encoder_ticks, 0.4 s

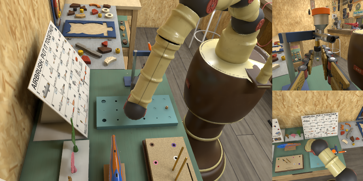R joints -33 50 27 81 -40 107 -13, 441 65 119, -33 -94 0, -94 33 -1, 20. Torso joints 257. Base. Camera 635 855 713, -13 -72 -68, -99 9 10
1673,2617,2358,2964,1596,3268,1900,20,257,0,0,2048

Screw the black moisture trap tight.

1540,2496,2452,3149,1375,3118,1980,16,257,0,0,2048
